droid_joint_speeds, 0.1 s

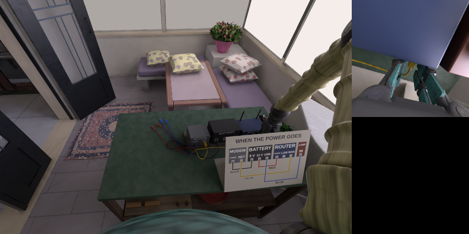R joints 122 39 -16 93 -16 -21 -23, 609 -668 63, 0 -1 -100, -6 -100 1, 28. Torso joints 760. Base. Head -12 45. Camera 130 -18 851, 69 -15 -71, -21 -98 0

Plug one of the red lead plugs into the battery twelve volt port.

[0.02, 0.00, -0.02, 0.02, 0.00, 0.01, 0.00, 0.75, 0.000, 0.000, 0.000, 0.00, 0.00, 0.00]
